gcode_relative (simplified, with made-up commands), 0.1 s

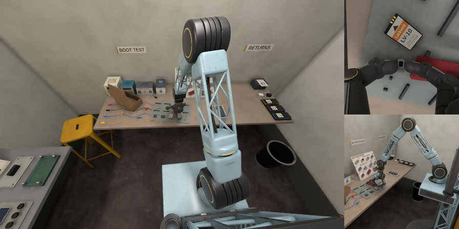R 643 93 818, 8 2 -100, 98 17 8, 10, tips 0 -18 158, 30 124 157, 0 15 160, -30 122 160. Camera 15 196 1640, 61 -6 -79, -9 -100 0

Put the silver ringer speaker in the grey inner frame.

G91 G1 X0.0 Y0.0 Z0.0 A0.0 B0.0 C0.0 S2.2
M100 (middle) 0.0 -1.8 0.0
